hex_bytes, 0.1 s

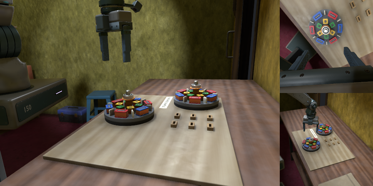R -73 39 588, -1 100 1, 69 1 -72, 90. Camera 1042, -1 25 97, 100 5 0

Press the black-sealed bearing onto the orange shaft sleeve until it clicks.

done
